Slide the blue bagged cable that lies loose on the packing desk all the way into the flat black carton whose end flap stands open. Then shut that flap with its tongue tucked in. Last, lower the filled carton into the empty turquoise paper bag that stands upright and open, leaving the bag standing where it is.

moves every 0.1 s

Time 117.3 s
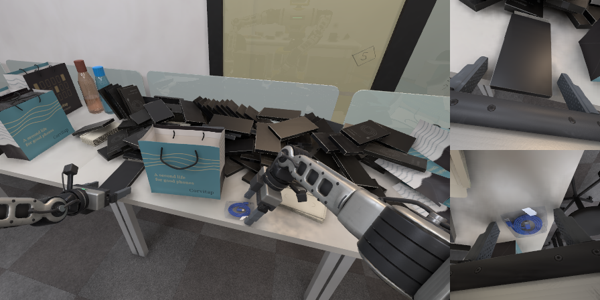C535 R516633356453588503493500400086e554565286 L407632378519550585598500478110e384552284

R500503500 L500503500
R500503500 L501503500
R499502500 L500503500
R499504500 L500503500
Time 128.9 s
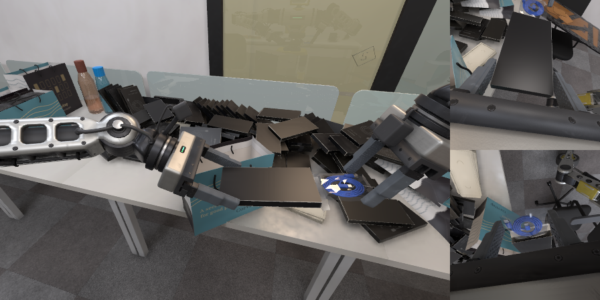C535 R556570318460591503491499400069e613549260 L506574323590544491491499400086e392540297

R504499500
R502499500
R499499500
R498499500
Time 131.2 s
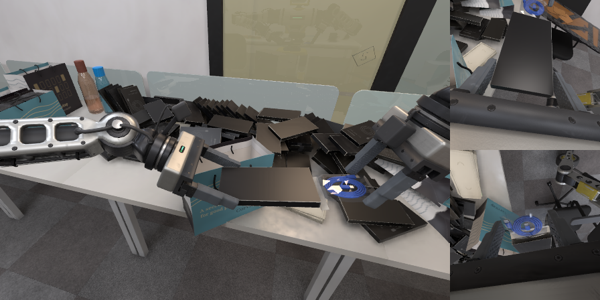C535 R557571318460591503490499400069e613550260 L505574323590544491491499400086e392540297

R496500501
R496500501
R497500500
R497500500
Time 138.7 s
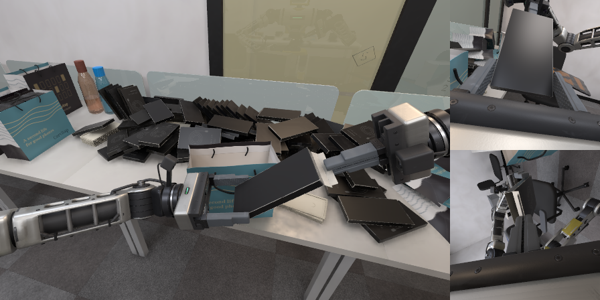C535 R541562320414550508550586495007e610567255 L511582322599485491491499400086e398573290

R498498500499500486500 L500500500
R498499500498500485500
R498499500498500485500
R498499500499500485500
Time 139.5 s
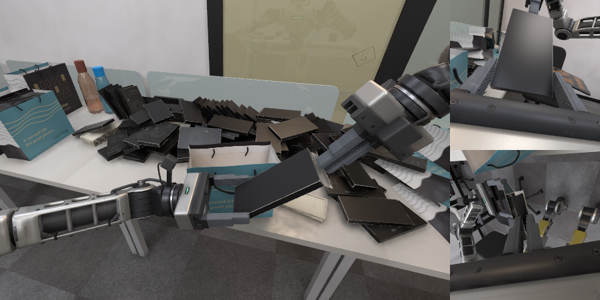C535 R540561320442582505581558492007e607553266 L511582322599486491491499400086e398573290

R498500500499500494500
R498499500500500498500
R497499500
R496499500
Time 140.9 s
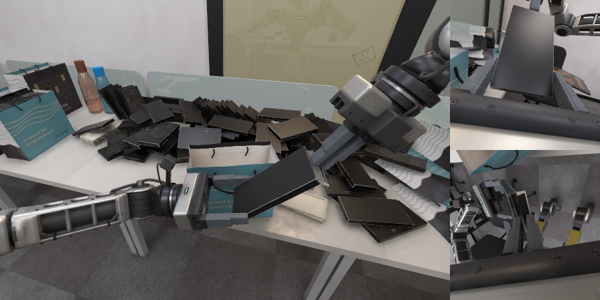C535 R538560320447585505585553492007e605551269 L511583322599486491491499400086e398573290

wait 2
R500501499
R503498499
R508493499 L502498500500500500500
R512489499
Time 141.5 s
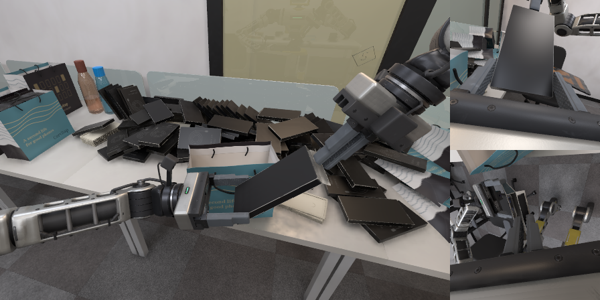C535 R539558320447585505584553492007e606550269 L511582322599486491491499400086e398573290

R508492499500500500500
R503497500
hold
hold
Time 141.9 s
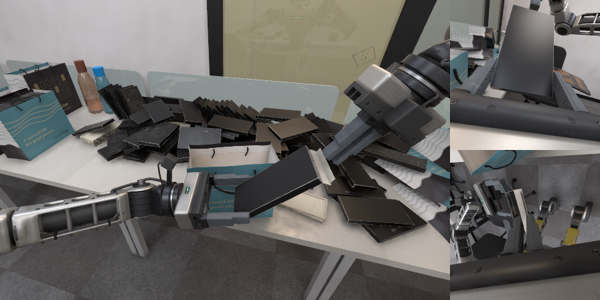C535 R542556320447585505584553492007e606549268 L512582322599486491491499400086e398573290

R501500500500500504500
R503500500501500509500
R505501500501500514500
R504501499502500517500
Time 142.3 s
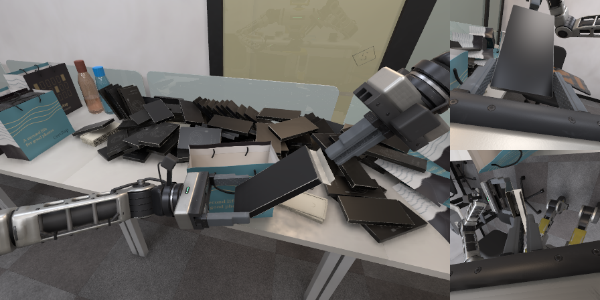C535 R542556320440579505579561492007e608553265 L512582322599486491491499400086e398573290

R504501500502500518500
R504502500501500518500
R504503500501500517500
R503502499502500517500
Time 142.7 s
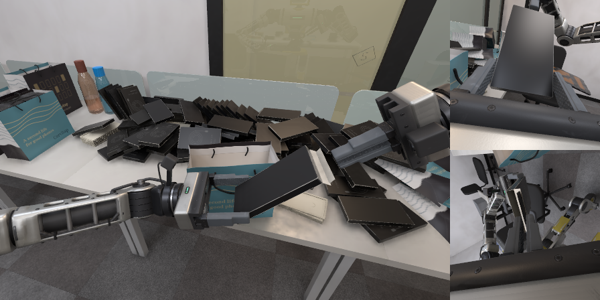C535 R544557320418557507557582494007e611562257 L511582322599486491491499400086e398572290

R503502500502500518500
R502503500501500518500
R502504500501500518500
R502503500502500517500e496518488
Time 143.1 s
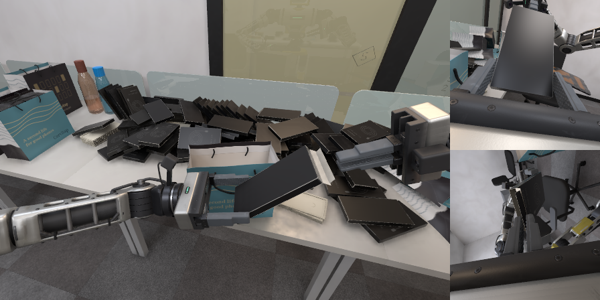C535 R546558320406533508533594496007e610572251 L511582322599486491491499400086e398572290

R501504500502500517500
R501504500501500518500
R500505500501500518500
R499504500502500517500
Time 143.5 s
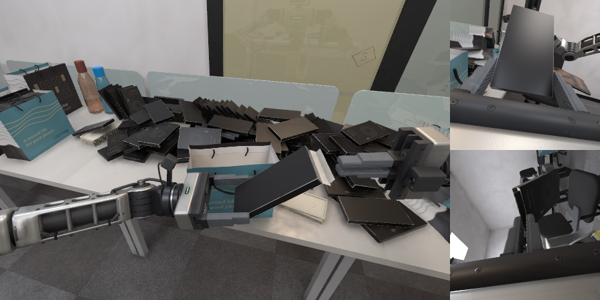C535 R546560320401506509506600498007e606581247 L511582322599486491491499400086e398573290

R498504500502500513500
R498502500501500509500
R499501500500499505500
hold
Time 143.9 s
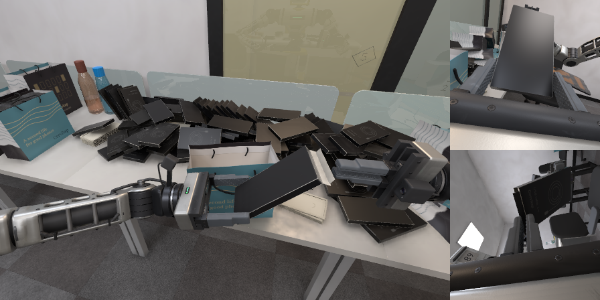C535 R546562320401491509491600500007e602586245 L512582322599486491491499400086e398573290

hold
hold
R494499500500501499500
R489499500
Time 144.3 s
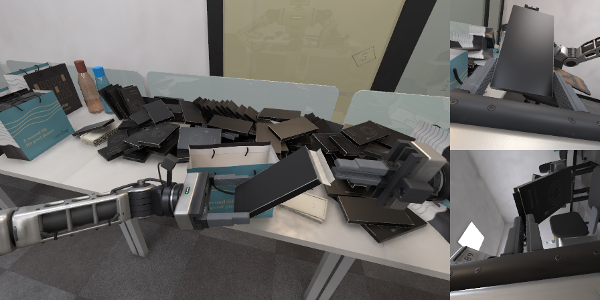C535 R545561320401491509491600500007e602586245 L511582322599486491491499400086e398573290

R489500500
R491500501
R493500501500500499500
R495499500500500497500
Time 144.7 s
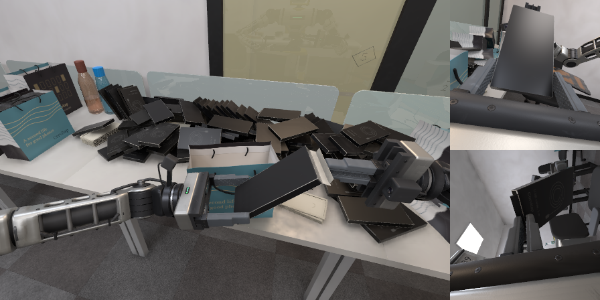C535 R540561320401492509492600500007e601587246 L512582322599486491491499400086e398573290

R496498500499500494500
R498498500499500490500
R499498500499500488500
R499498500499500487500
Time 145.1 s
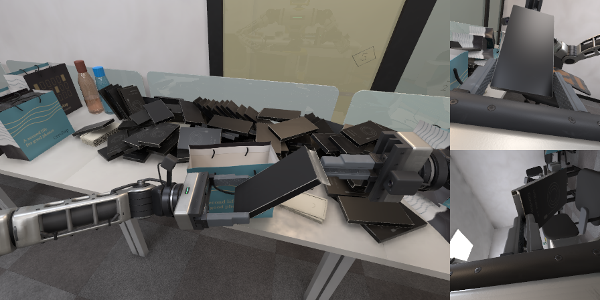C535 R539560320401506509506600499007e604582248 L511582322599486491491499400086e398573290

R500498501499500486500
R500498500498500485500
R500498500498500485500
R500499500499500485500
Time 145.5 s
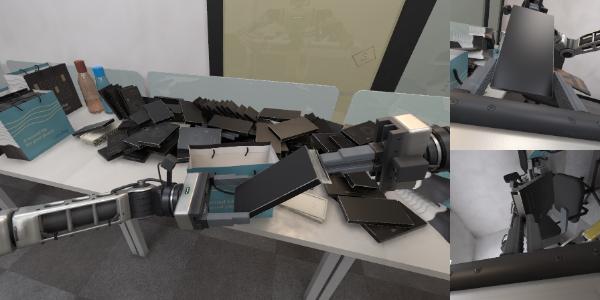C535 R539560320404528509528596496007e608574252 L512582322599486491491499400086e398573290

R500499500499500484500
R499499500499500484500
R499499500499500485500
R499499500498500485500
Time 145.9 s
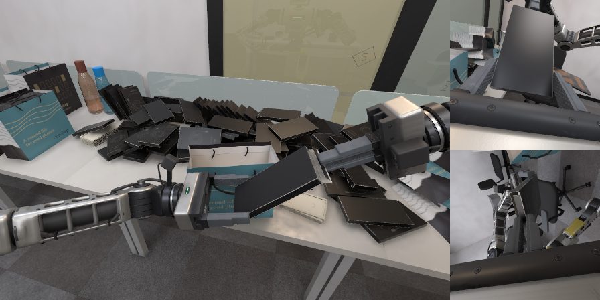C535 R539559320414550508550587495007e610566257 L512582322599486491491499400086e398573290

R499498500498500486500
R498498500499500487500
R498499500499500486500
R498499500499500485500
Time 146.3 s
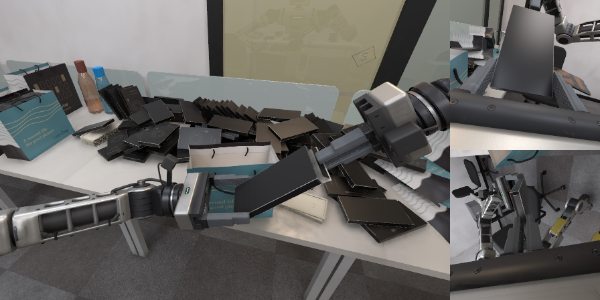C535 R538559320427568507567574493007e609558262 L511582322599486491491499400086e398573290

R498499501499500485500
R498500501499500485500
R498500500498500486500
R498500500498500487497
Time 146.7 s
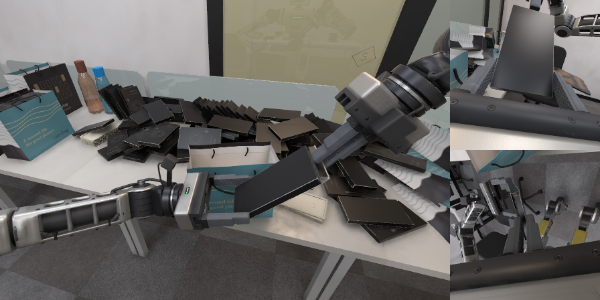C535 R537559320444583505582556492007e606550269 L512582322599486491491499400086e398573290

R498500500499499489500
R498500500500500490505
R498500500500500494500
R497500500500500498500
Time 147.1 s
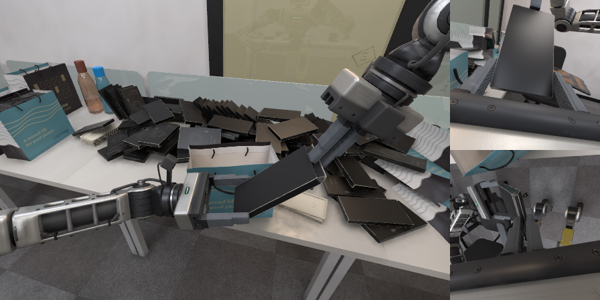C535 R537558320456590504590544492007e603546272 L511582322599486491491499400086e398573290

R497500500
R497499500500500500497
R497499500
R497500500500500500508
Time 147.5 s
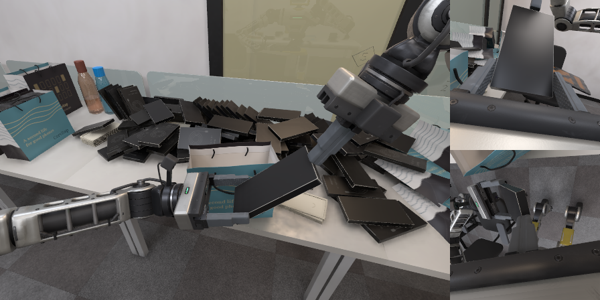C535 R535558320457590504590543491000e602545273 L511582322599486491491499400086e398573290

R498500501
hold
R499500500
hold
hold
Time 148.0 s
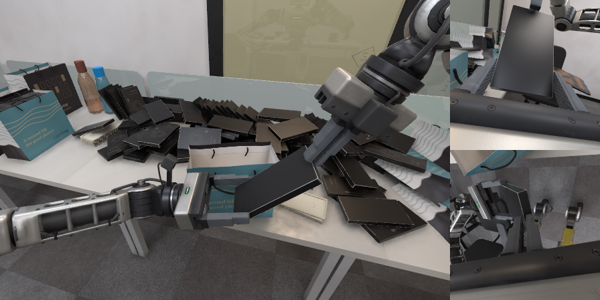C535 R535558320457590504590543491006e601545273 L511582322599486491491499400086e398573290

hold
R499501500
hold
R499501500
hold
R501498500
R504495499
R509490499
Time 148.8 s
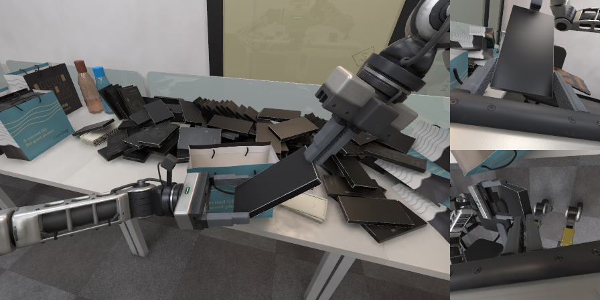C535 R535557320457590504590543492006e601545273 L511582322599486491491499400086e398573290

R511487499
R507491500
R502497500
hold
hold
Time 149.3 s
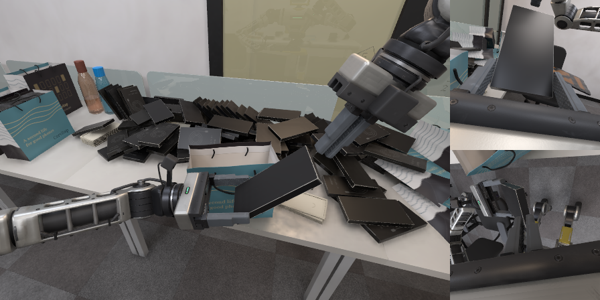C535 R538554320457590504590543491006e602543273 L512582322599486491491499400086e398573290

L493496495
L484491490
L473486485502501501500
L467483483504502502500
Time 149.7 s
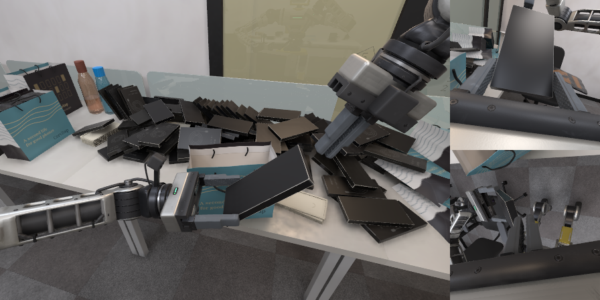C535 R538554320457590504590543491006e602543273 L505579318599487491491500400086e391568286

L468483487507503506500
L472485492511505509500
L475486496513506510500
L477487498513506510500
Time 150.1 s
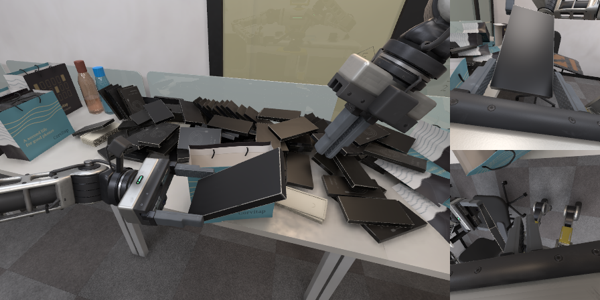C535 R538554320457590504590543491006e602543273 L492572314599501484484514402086e382553280

L479488501513506511500
L479489503513505511500
L480488506513505510500
L481488508513506511500
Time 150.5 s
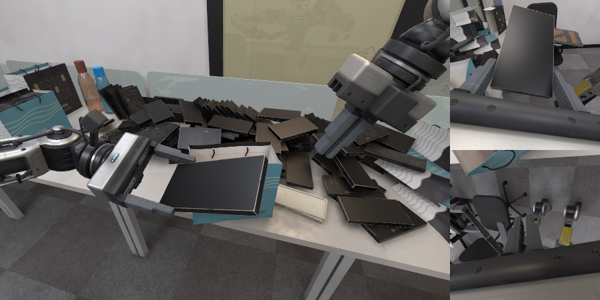C535 R538554320457590504590543491006e602543273 L482566316595521478472530409086e379545277

L482490509512505511500
R501500501500500500528 L483490510512505510500
R502500506502500499500 L483490511513506510500
R503501512504500498500 L484490512513506511500
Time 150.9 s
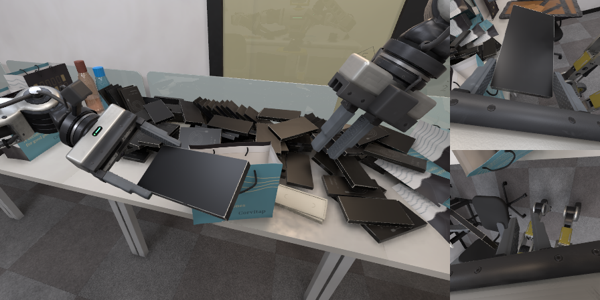C535 R538554321457590505590543492033e602543273 L474562320588541476459541419086e380543278

R503502516506500496500 L485490514513505511500
R503502519508500496500 L486490515513505511500
R502503519509500496500 L487491515513505510500
R501504518509500495500 L488491516513505510500e506496512
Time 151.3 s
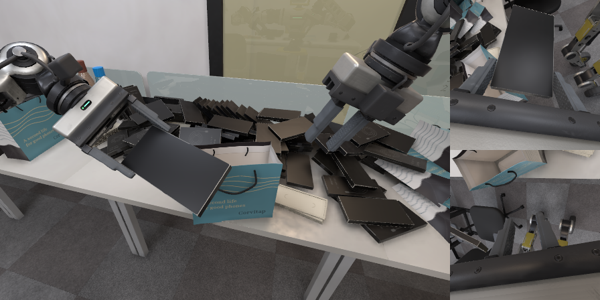C535 R540555329463592515592538497034e601542274 L468558326578559479445548432086e382543283

R500504518509500495500 L488491517513505511500
R499504517509500496500 L488492517513506511500
R499505516509500496500 L489492518513506511500
R498505516509501496500 L489492519513505511500
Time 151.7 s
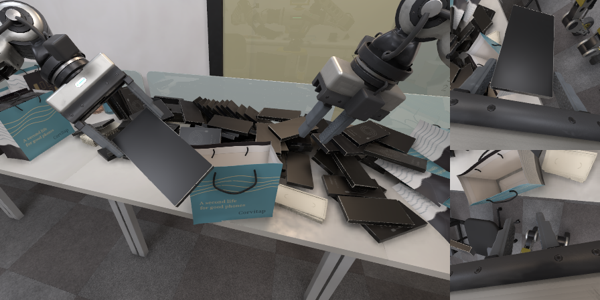C535 R539557337469591527595532502034e600541275 L463554334565575486431550447086e386541289

R498506515509501496500 L490492519513505510500
R498506514509500496500 L490492520513505510500
R497506514509500495500 L491492521513505511500
R497506514509500495500 L491493521513505511500
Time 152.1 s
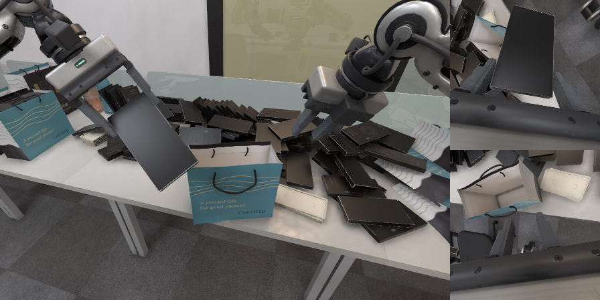C535 R538559343475588540597525505034e598542276 L458550343551586498420547463086e391539296

R496506514509500496500 L492493522513506511500
R496507514509500496500 L493493523513506511500
R497507513509500496500 L494493524513505510500
R496507512509500496500 L493493524514505510500
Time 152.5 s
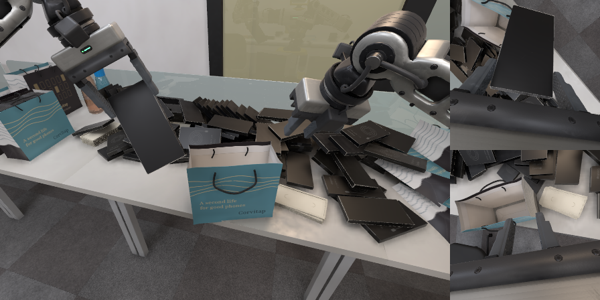C535 R537562349481584551598517508034e597544277 L455547353537592512410539479086e396536301

R496508512509500496500 L494493524514505511500
R496509513509500495500 L496493525513505511500
R495509513509500495500 L497493527513505511500
R494509512509500496500 L497493528513505510500
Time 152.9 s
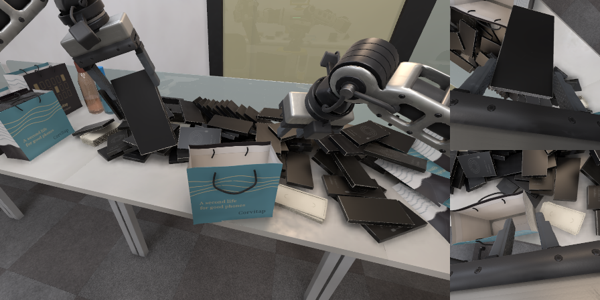C535 R535566355487577562599509510034e596546278 L452544365523593529404525494086e400534304

R495511511509500496500 L498494528513505510500
R495512512508500496500 L499495529514506511500
R495515512507501496500 L501496531514506511500
R494517511506501497500 L503496530513505510500
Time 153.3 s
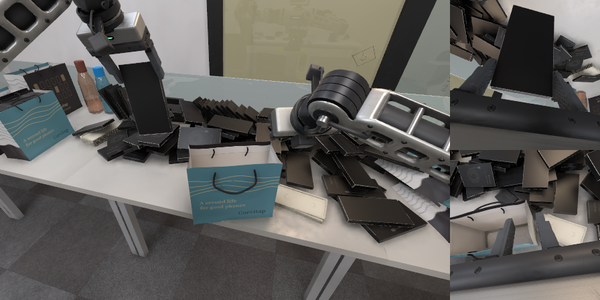C535 R533571360491570571599503510034e593549279 L452542376512589544401511505086e405532308

R496516508504500499500 L503497524510503508500
R498512505 L503498517507502505500
R499507502 L502499509504502502500
hold
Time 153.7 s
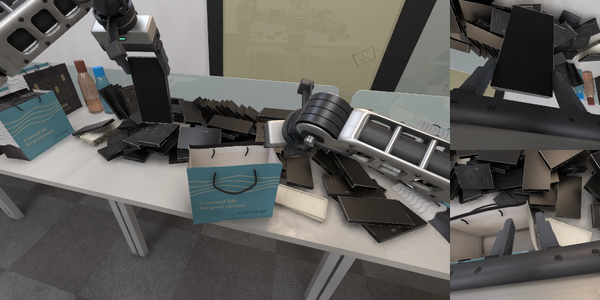C535 R531577363492567574600500510034e592552279 L453541386506583555401500511086e408531310

L499500499500500500500
hold
hold
R501515500
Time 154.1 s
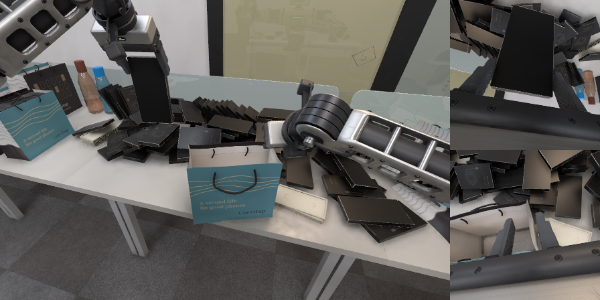C535 R531577363492567574600500510034e592552279 L453541386506583555401500511086e408531309

R501529500
R501530500
R501521500
R501511500
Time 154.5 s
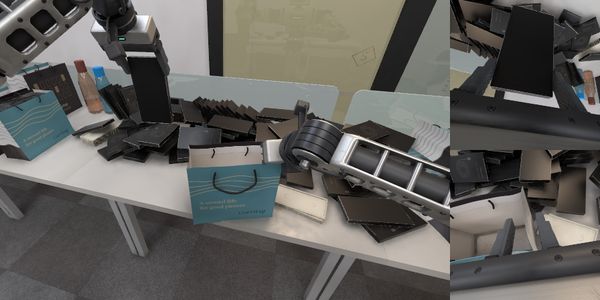C535 R531589363492567574600500510034e592558277 L453541386506583555401500511086e408531309

hold
hold
R500500500500500499472
hold
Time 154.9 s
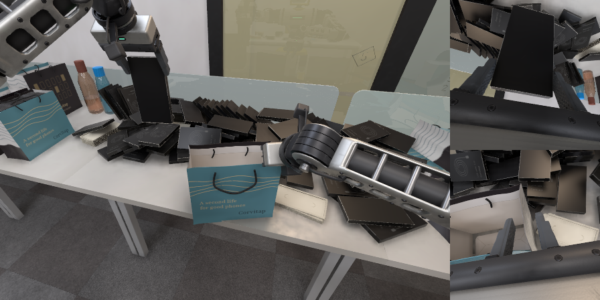C535 R532589363493567574600500510033e592558277 L453541386506583555401500511086e408531309

R500500500500500500500
hold
hold
hold
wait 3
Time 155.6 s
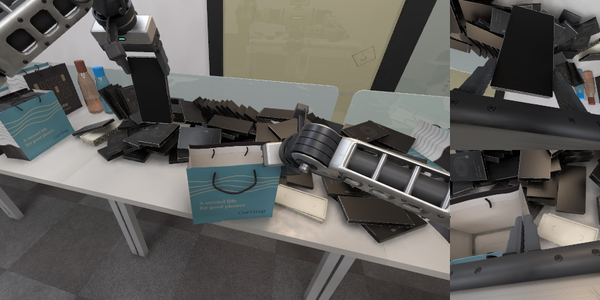C535 R532589363493567574600500510002e592558277 L453541386506583555401500511086e408531309

hold
hold
hold
R499499500500500500495
hold
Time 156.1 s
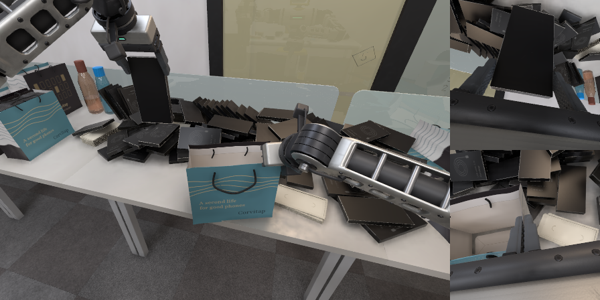C535 R532589363493567574600500510002e592558277 L453541386506583555401500511086e408531309

R500500500
hold
R500500500
R498497501
R495493502500501500500
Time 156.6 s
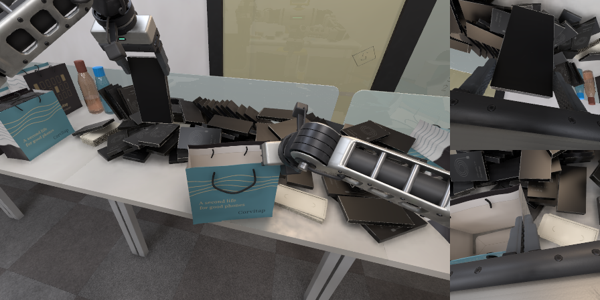C535 R531589363493567574600500509002e592558277 L453541386506583555401500511086e408531309

R488491505500502500500
R480491509500503500500
R473492513500505500500
R468495515500506500500
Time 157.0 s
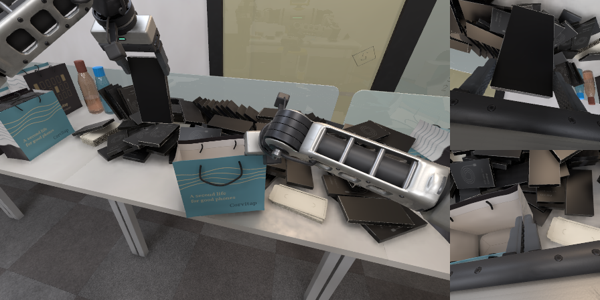C535 R521585368498567574600500504002e582555283 L453541386506583555401500511086e408531309

R466497516501506500500
R466500515501506500500
R467502515500506500500e456492510
R468504514500505501500e457485509
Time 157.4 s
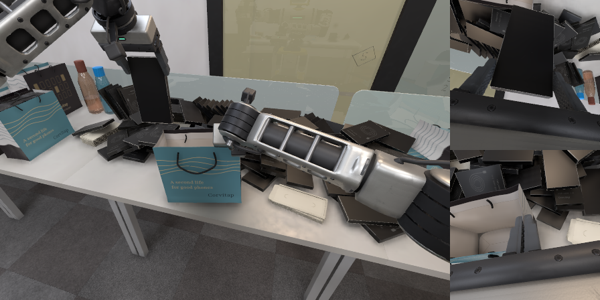C535 R508585374504567574600499495002e563552289 L453541386506583555401500511086e408531309

R473505511500504501500e464485505
R480505509501503500500e469493502
R486506507501502500500e476499500 L501500500
R490507504500502501500
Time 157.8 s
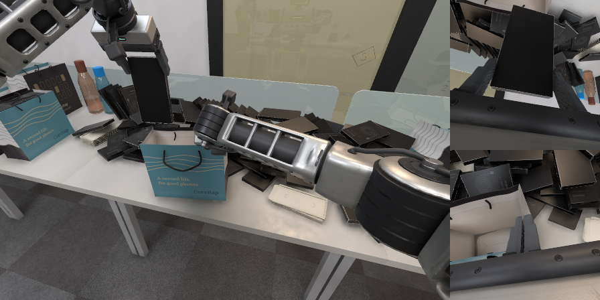C535 R498588378508567574599500490002e549549290 L453541386506583555401500511086e408532309

R494506502
R497504502
hold
hold
hold
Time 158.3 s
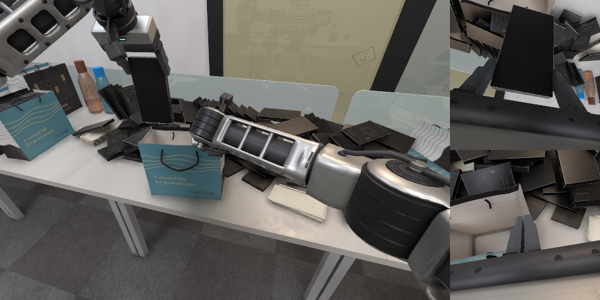C535 R497590379508567574599500489002e546549290 L453541386506583555401500511086e408532309

hold
hold
hold
hold
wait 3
